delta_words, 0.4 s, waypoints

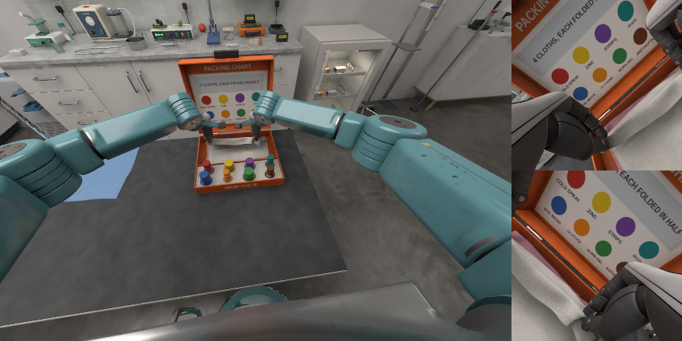R 1 449 529, -1 100 5, -14 -5 99, 0, tips 14 33 124, 21 45 124, 3 45 125. L -175 429 486, 0 100 6, 14 6 -99, 0, tips 17 -44 124, 22 -58 125, 4 -51 124. Base. Head -8 52. Camera 522, 0 79 62, 100 0 0

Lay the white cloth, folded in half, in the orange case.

R right 3 down 14 near 15 tipnear 4 tipright 1t504532487i497482490m502491494 L right 3 down 22 near 19 tipnear 4 tipright 1t502470484i498518492m500509495 B500500500
